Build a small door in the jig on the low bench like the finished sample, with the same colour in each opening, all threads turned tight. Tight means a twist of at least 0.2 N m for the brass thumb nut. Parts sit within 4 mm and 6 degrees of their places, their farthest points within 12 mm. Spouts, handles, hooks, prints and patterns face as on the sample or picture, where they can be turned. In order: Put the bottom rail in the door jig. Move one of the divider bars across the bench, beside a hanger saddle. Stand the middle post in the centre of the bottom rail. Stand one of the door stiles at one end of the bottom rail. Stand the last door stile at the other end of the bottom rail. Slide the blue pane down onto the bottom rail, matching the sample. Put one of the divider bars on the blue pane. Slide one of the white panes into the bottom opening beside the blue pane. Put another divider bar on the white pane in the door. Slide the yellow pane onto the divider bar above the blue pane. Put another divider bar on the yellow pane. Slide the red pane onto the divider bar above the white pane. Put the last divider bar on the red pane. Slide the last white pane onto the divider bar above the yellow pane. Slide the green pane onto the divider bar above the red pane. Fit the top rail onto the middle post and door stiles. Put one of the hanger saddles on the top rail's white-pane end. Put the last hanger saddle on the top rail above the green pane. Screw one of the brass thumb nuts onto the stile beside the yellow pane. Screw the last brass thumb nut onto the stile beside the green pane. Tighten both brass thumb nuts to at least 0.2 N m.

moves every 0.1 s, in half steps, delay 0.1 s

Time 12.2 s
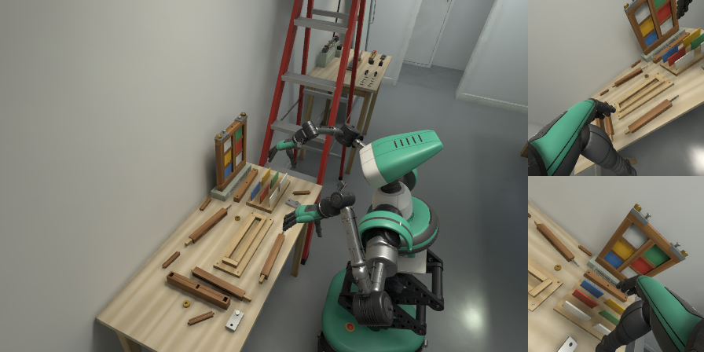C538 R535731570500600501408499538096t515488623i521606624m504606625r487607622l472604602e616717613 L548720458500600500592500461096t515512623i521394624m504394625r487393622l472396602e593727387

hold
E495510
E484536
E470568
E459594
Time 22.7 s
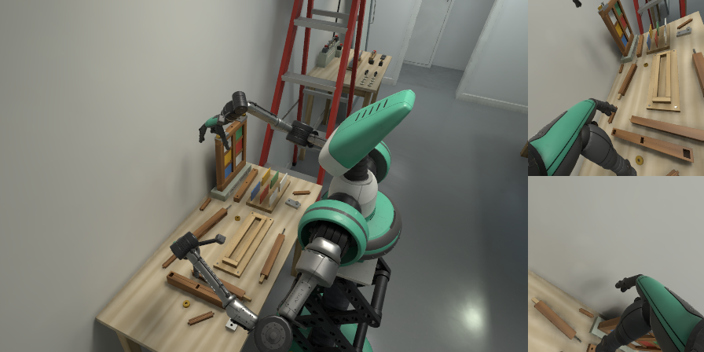C538 R462686538499600501410499543096t515488623i524605624m506606625r490540566l479539560e549685558 L455738433504600498525497403096t515512623i524395624m506394625r490460566l479461560e518708356

L512552545503528507500e491522522
L512536534503520505500e492514517
L508522523504512503500e496510511
L502510510503506501500
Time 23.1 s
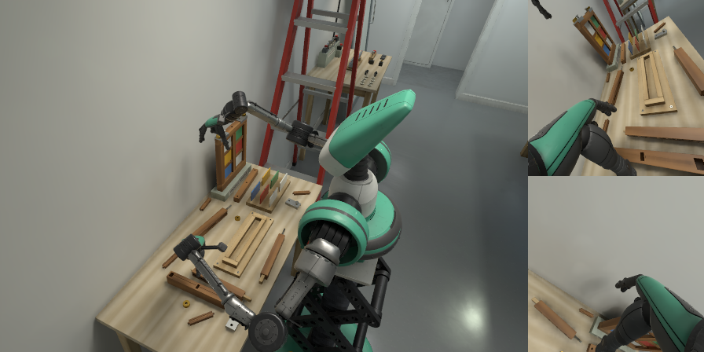C538 R462686538499600501410499543096t515488623i524605624m506606625r490540566l479539560e549685558 L457749442500600500506500400096t515512623i524395624m506394625r490460566l479461560e516714362

L501502502
hold
hold
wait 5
R499524503t500503501i500498501m500497500 L498514505498508501500t500497501i500506501m500503500
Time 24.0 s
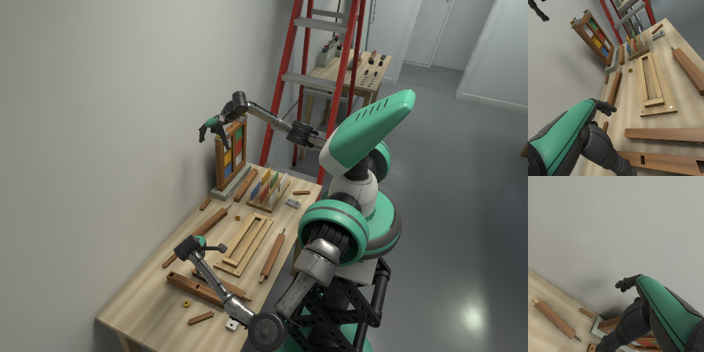C538 R462686538499600501410499543096t515488623i524605624m506606625r490540566l479539560e549685558 L457749443499600501505501400096t515512623i524395624m506394625r490460566l479461560e516715362

R496550506t500505502i500495502r500500499l500500499 L494530510498516501500t500491501i500512501m500509500
R492578511498498501500t500502501i500498501m500498500l500500499 L487546510500522500500t500488501i500514501m500512500
R490596511t500506502i500497501m500496500 L485556505499528498500t500489500i500512500m500512500
R490606511496496500500t500499500i500501500m500499500r500501500l500500501 L488560488498532501500t500489500i500511500m500512500
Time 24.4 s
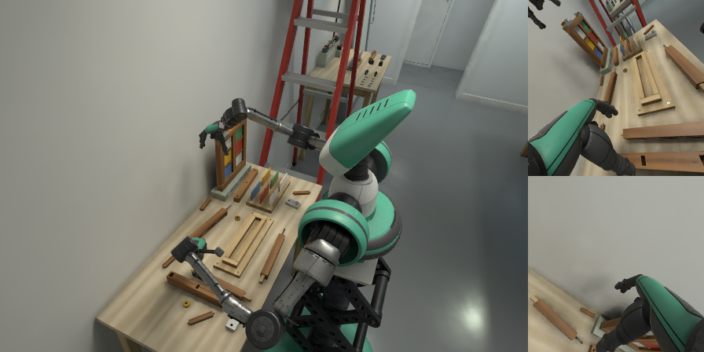C538 R461696539499600501409499542096t515491624i524602626m506604625r490540566l479539559e551691560 L456755444499600500494500400085t515504624i524406626m506402625r490460566l479461560e514718366

R493606512 L492556473499532503500t500487500i500511500m500512500
R493606512495498503500m500502500e531548510 L499548465499532503500t500486500i500511500m500512500
R494606512495498504500e530544508 L503538465501530502500t500488500i500505500m500512500
R493606514495498503500 L505526469501522502500t500496500i500505500m500505500
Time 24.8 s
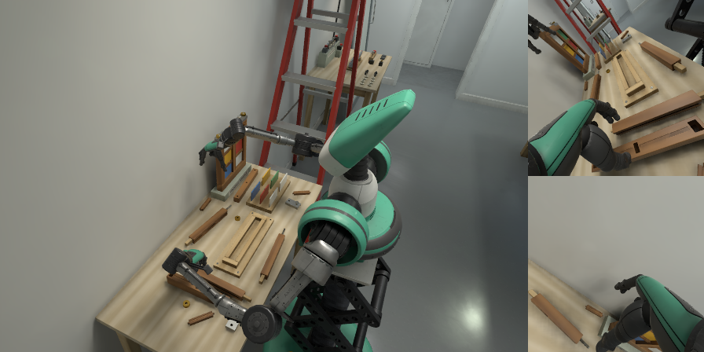C538 R459719541499600497408500540096t515491624i524602626m506603625r490540566l478539560e557702562 L454768439499600499471499404056t515489624i524420626m506417625r490460566l479461560e512721371

R493606514495498503500 L506516480498516501500t500497500m500504500
R494606516495498504500 L504506489498508501500t500501500i500501500m500501500
R494608516494498505500 Lt500495499i500503499m500504499r500500499l500500499
R495606518494498505500 L500500500500500500500t500499500i500501500m500501500r500499500l501500500
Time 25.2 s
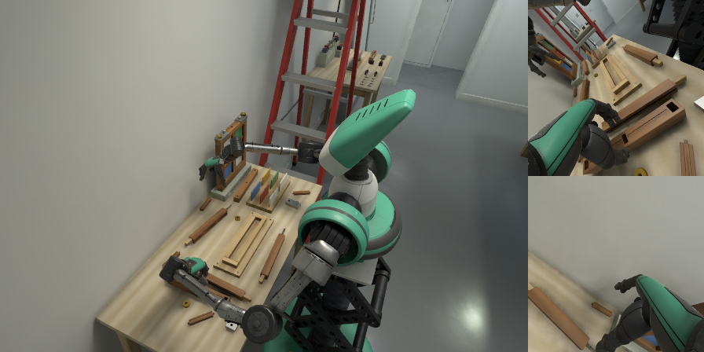C538 R458746545497600493408500538096t515491624i524602626m506604625r490541566l478539560e564714561 L455772435498600499459498409045t515484624i524424626m506424625r490460566l479461560e512721370

R494604520494498505500 L500500500t500495500i500503500m500502500
R493602523494498505500e511526490 Lt500500501i500499500m500499500r500500501
R492596526494500505500e506520488 Li500499500
R492574526495502504500
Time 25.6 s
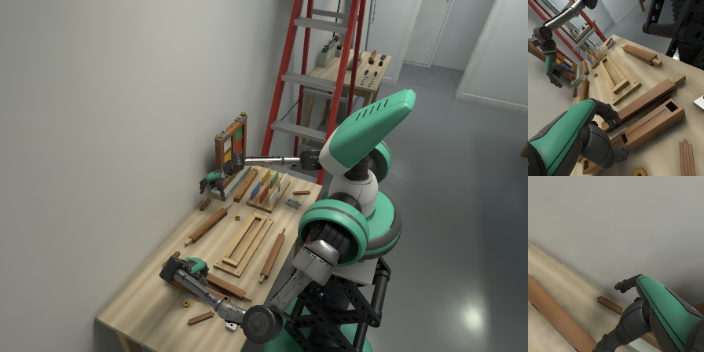C538 R456766549494599489407499537096t515491624i524602626m506604625r490541566l478539560e566719559 L455772435498600499459499409040t515480624i524426625m506425625r490459566l479461560e512721370

R495550522497502504500
R497524512
R500506504
hold
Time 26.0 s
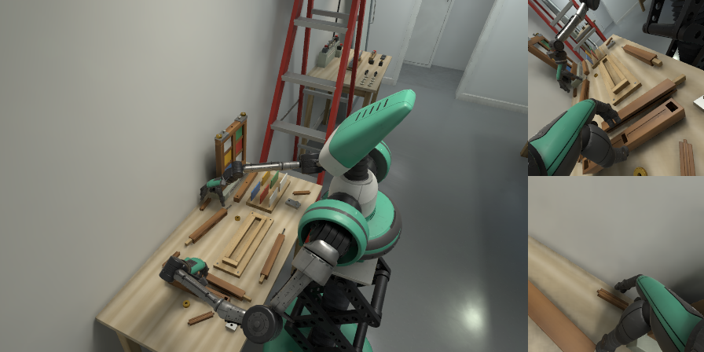C538 R455778553492599486407498537096t515491624i524602626m506604625r490541566l478539560e566722557 L455772435498600499459498409042t515482625i524425625m506424625r490460567l479461560e512721370

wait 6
R500498500
hold
hold
hold
R498510501498500501500 L496512502
R496522502 L492524502499500498500
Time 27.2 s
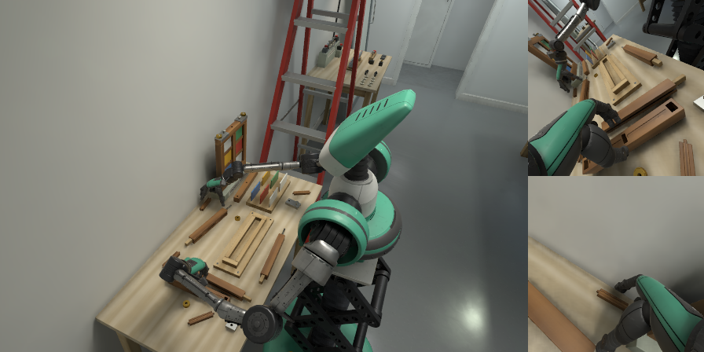C538 R455778553492599486407497538096t515491624i524602626m506604625r490541566l478539560e566722557 L455772435498600499459499409042t515482625i524425625m506424625r490460567l479461560e512721370

R496528502498500501500 L494532501
R500528500 L496534502
R501526497 L500534500
R499520498 L500528500
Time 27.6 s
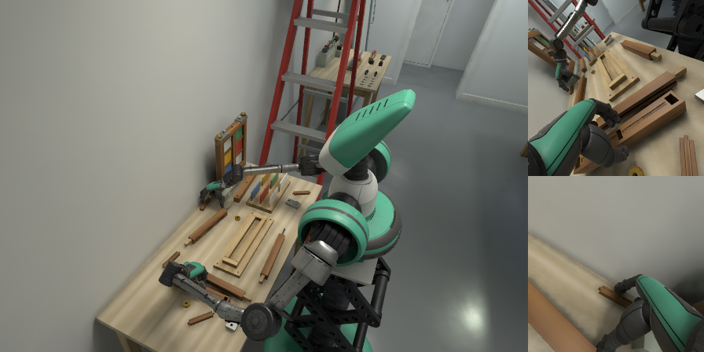C538 R454784554491598485407498537096t515490624i524602626m506604625r490541566l478539560e565723554 L454780435499600499459499409042t515482625i524425625m506424625r490460567l479461560e512723374

R500512500 L500516500
hold
hold
R500498500t500504501i500500499m500497500 Lt500496499i500503500m500502500
Rt500510501i500494500m500492500 Lt500494499i500505500m500504500
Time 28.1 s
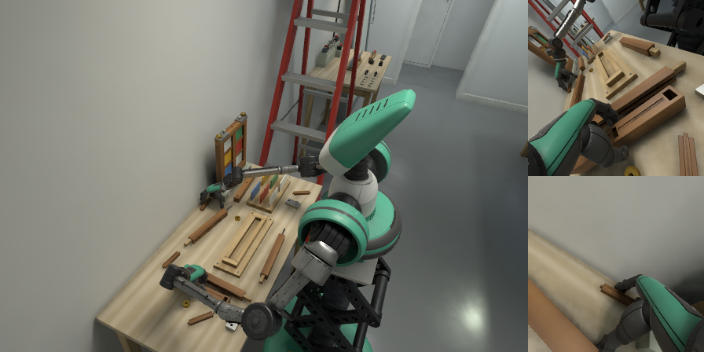C538 R454786554491598485407497538096t515490624i524602626m506604625r490541566l478539560e565724554 L454782435499600499459499409042t515482625i524425625m506424625r490460567l479461560e512724374

Rt500513500i500491499m500488500 Li500505500
Rt500511500i500493499m500488500 Lt500496500i500505500m500504500
Rt500509499i500492499m500488500 Lt500497500i500505500m500504500
Rt500511500i500489500m500488500 Li500505500m500504500
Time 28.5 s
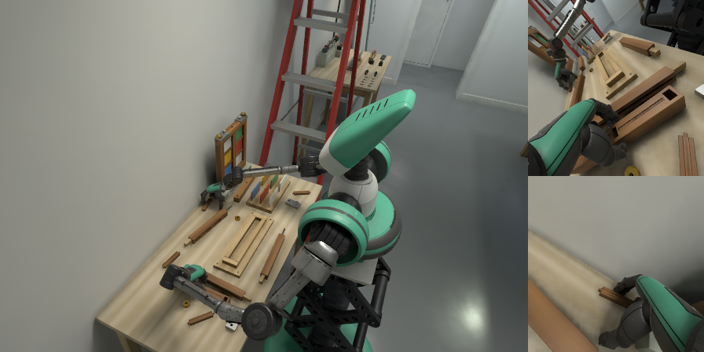C538 R454786554491598485407497538074t515503625i523592625m506592625r490541566l478539560e565723554 L454782435499600499459499409032t515476624i524430625m506428625r490460567l479461560e512724374

Rt500513500i500488500m500488500 Lt500497500i500501500m500504500
Rt500512500i500488500m500488500 Lt500501500m500504500
Rt500510500i500488500m500488500 Li500502499m500499500
Rt500509500i500488500m500489500 Lt500493499i499506499m500502499r500500499l500500499
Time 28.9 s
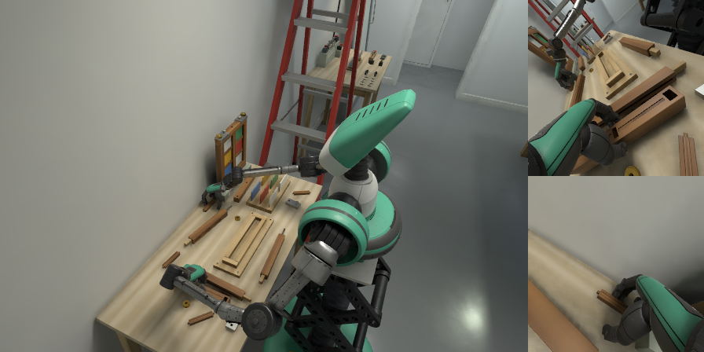C538 R454786554491598485407497538048t515516625i523580625m506578625r490541566l478539560e565723554 L454782435499600499459499409028t515475624i524432626m506432625r490460567l479461560e512724374

Rt500508500i500495500m500495500 Lt501484496i499509498m500505498r500500497l500500497
Rt500503500i500495500m500496500 Lt502479494i498511497m500509497
Rt500503500i500497500 Lr500500497
Rt500503499i500496499m500496499l500500499 Li499512497r500500497l501499497
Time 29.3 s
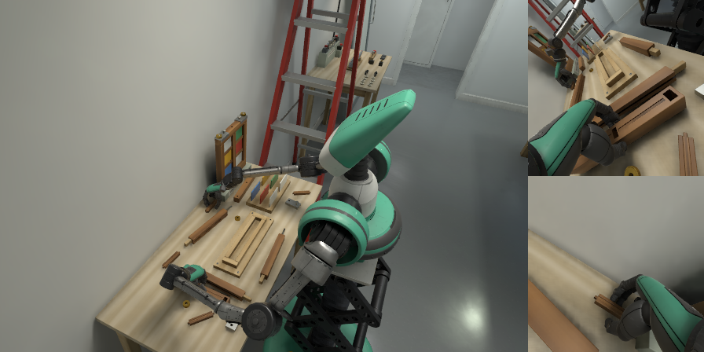C538 R454786554491598485407497538028t515525625i523569626m506568625r490541566l478539560e565723554 L454782435499600499459498409025t515474624i524434625m506433625r490460564l479461557e512724374

Rt501511497i500493498m500493498r500500497l501500497 Lm500508497r500500497
Rt501518495i499490498m500491497 Lr500500497
Ri499492498r500500497 Lr500500497l500500498
Rt499494502i500504501m500504501r500500502l500500502
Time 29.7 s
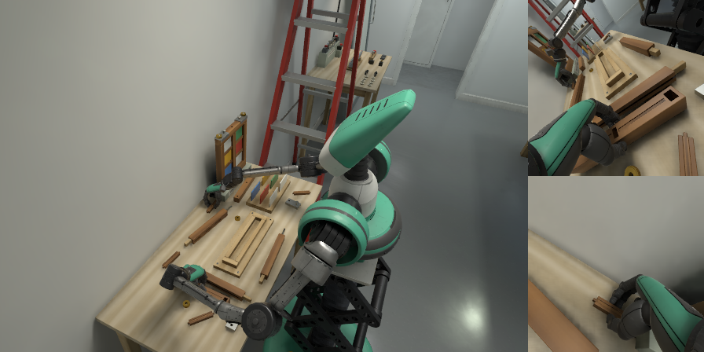C538 R454786554491598485407497538015t516533623i523563624m506562624r490541564l479539558e565723554 L454782435499600499459499409025t515474624i524434626m507434625r490460561l479460555e512724374

Rt500496501i500502501m500501501 Lr500499497l500500498
Rt500505499i500498500m500497500r500500501l500500501
Rt501515495i499492498m500492497r500500497l500500497
Rt502518494i499490497m500491496r500500497l501500497 Lr499499499l500499499
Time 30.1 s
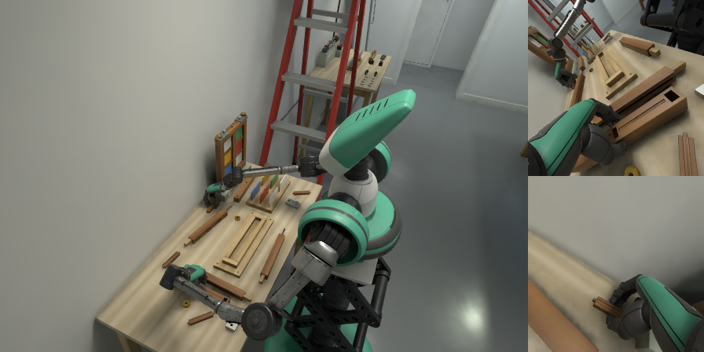C538 R454786554491598485407497538018t515531624i523564625m506563625r490540565l479539559e565723554 L454782435499600499459499409025t515474624i525434626m507434625r490459558l479460552e512724374

Rm500491497r500500497
Rr500500497l501501498
Rt501515495l501501498 Lr500499499l500499499
Rr500500497l500500498
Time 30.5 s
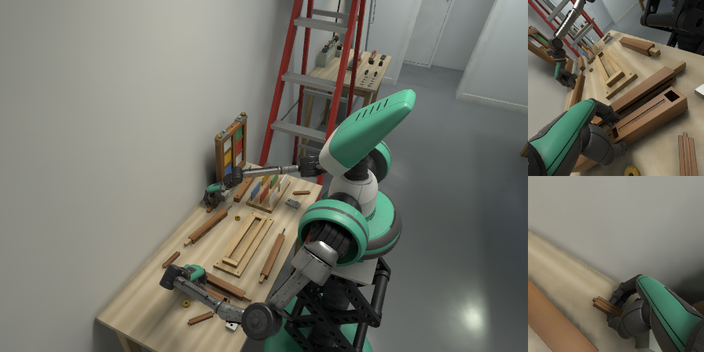C538 R454786554491598485407497538013t516534623i523562625m507561625r490540561l479540555e565723554 L454782435499600499459499409025t515474624i525434626m507434625r490459557l478459552e512724374

Rr500501497l500500498
R500496500 L502496499
R502478499 L503478501500498500500
R509456496500496500500r499501498l500501498 L504458505500494500500
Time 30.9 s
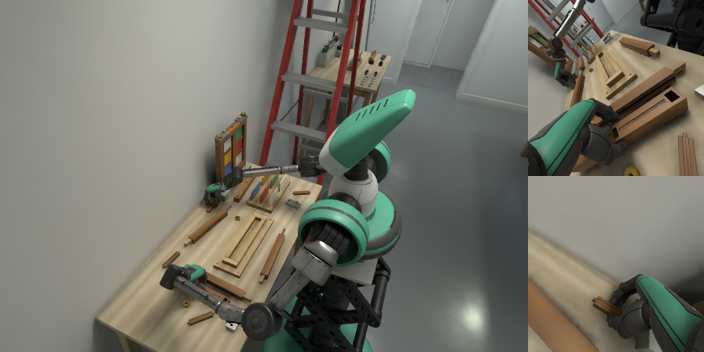C538 R454785553491598485407497538013t516533623i523562625m507561625r490541558l479540553e565723554 L454782435499600499459499409025t515474624i525434626m507434625r490458556l478458551e512724374

R527440483501484502500 L513448518500484500500
R545436470501472502500 L522446532497472499500
R561436465501466502500e555484551 L526446541497466499500
R567438464501464502500m499492496r500502499l500501499e557478550 L527450543499464498500
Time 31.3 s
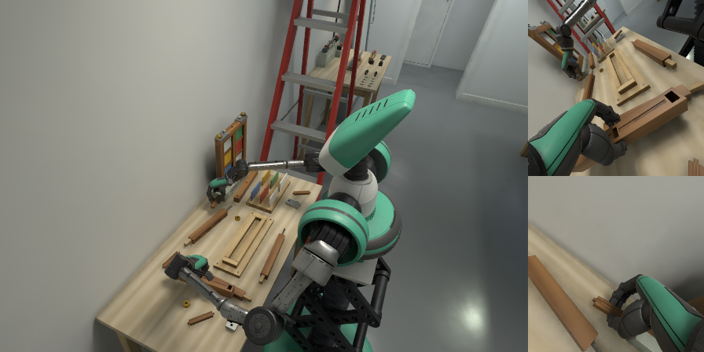C538 R463771548492599485402496521013t516533623i523562625m507561625r490542556l478541551e574721563 L458770441499600497476497403025t515474624i525434626m507433625r490458556l478458551e514721369

R571446468501462502500 L528454544499464498500
R576452473499462503500 L529458548499464498500
R581460479498462501500 L531464552501464497500
R585464484500462500500 L531468556501464497500
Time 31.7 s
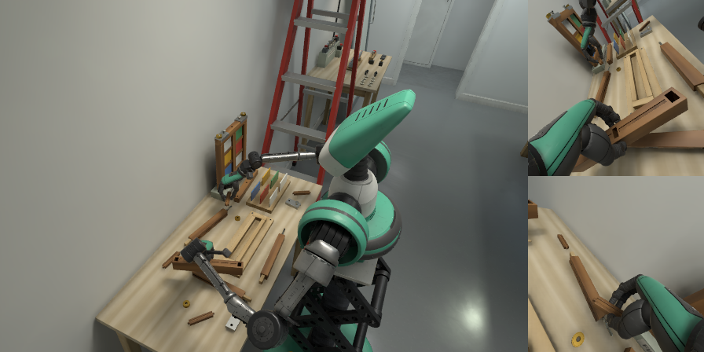C538 R477762542494599484400494497013t516533623i523562625m506561624r490543556l478542550e584717570 L463762450501600497499497400025t515474624i525434626m507433625r490458556l478458551e516721367

R588472489500462500500 L532470558501464497500
R590480495500462500500 L533474560502464499500
R592488498500462500500 L534480562504464498500t503481495r500499499
R593494500499462498500 L537486564504464498500
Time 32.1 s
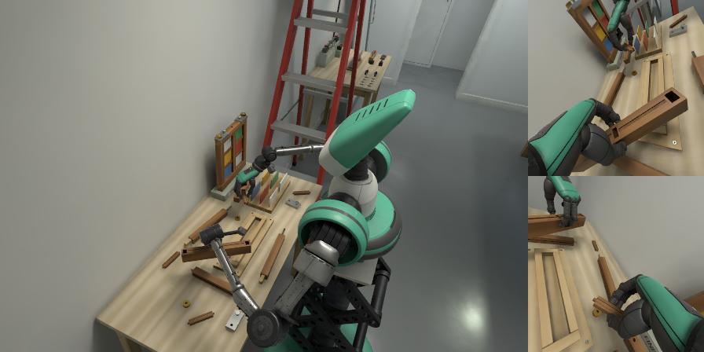C538 R496756540498599484405494470013t516533623i523562625m506561624r490543556l478542550e599711577 L470757463502600499526498403025t515474624i525434626m507433625r490458556l478458551e516723369

R590502504499462498500 L538490566504462498500
R588510505499462498500 L538494566504462498500
R588516507499462498500 L538500566504464500500
R586522508502462499500 L538504566505464502500
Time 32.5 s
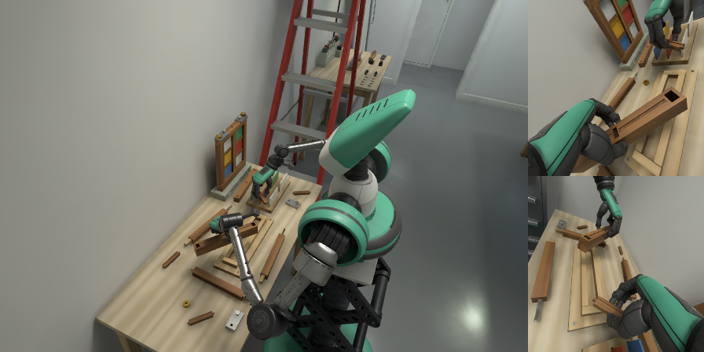C538 R516758540504599485417495445013t516533623i523562625m506561624r490543556l478542550e612703580 L478755477503600502552500414025t516474624i525434626m507434625r490457556l478458551e516730378

R579532509502462499500 L540510565505464502500
R575538509501462497500 L541514563504464505500
R569546510501462497500 L540520556505464506500
R563554508503464496500 L539524550506464508500
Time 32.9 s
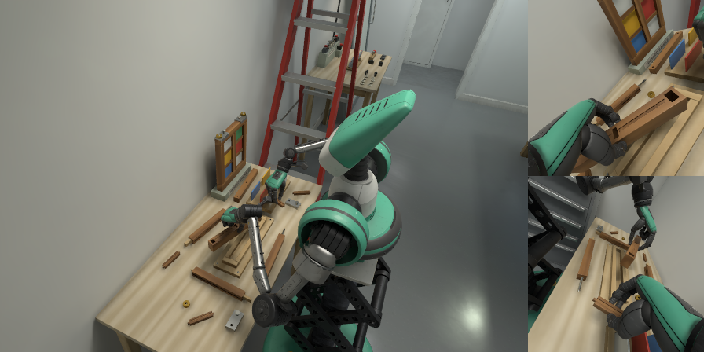C538 R533765542508599488435496424013t516533623i523562625m506561624r490543556l478542550e621697580 L487758491499600506572505431025t516474624i525434626m507434625r490457556l478458551e520739391

R555564505503464496500 L538528537504466509500
R547568500504466498500 L536528525503466512500
R533564500504472498500e489522496 L533530509504468514500
R522554499502482499500 L528530498502474514500
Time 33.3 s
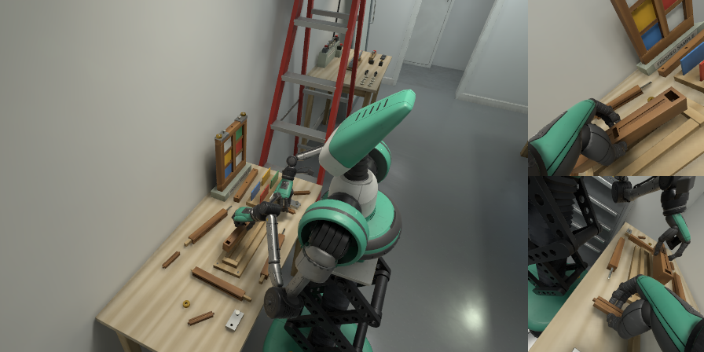C538 R544779543512599493457499410013t516533623i523562625m506561624r490543556l478542550e622700579 L494765499490599509587513452025t516474624i525434626m507434625r490457556l478458551e529746402

R509542500502490499500 L517532494501484511500
R502534499t501512497i499494499m500494498 L508532494500492504500
R500518500t500504499i500498499m500498499 L503520496
Rt500500499i500501500m500501501
